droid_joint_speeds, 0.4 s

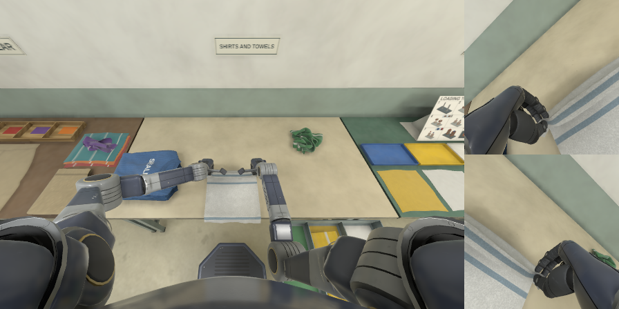R joints -46 15 46 71 -10 -45 -1, 525 -120 892, -2 0 -100, 100 7 -2, 0, tips 17 40 123, 21 57 126, 4 54 125, -13 50 122, -28 52 109. L joints 35 52 -114 71 14 -43 78, 523 120 891, -2 0 -100, -100 5 2, 0, tips 12 -41 122, 21 -55 125, 4 -56 125, -12 -51 122, -28 -53 109. Torso joints 800. Base. Head 0 54. Camera 107 1 1651, 58 0 -81, 0 -100 0

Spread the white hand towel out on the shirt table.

[-0.06, -0.11, -0.01, -0.14, 0.03, 0.03, 0.10, 1.00, 0.000, 0.000, 0.000, 0.000, 0.000, 0.000, 0.000, 0.000, 0.000, 0.000, 0.000, 0.000, 0.000, 0.000, 0.000, 0.00, -0.12, -0.13, -0.13, 0.08, 0.09, 0.00, 1.00, 0.000, 0.000, 0.000, 0.000, 0.000, 0.000, 0.000, 0.000, 0.000, 0.000, 0.000, 0.000, 0.000, 0.000, 0.000, 0.001, 0.000, 0.000, 0.000, 0.00, 0.00]
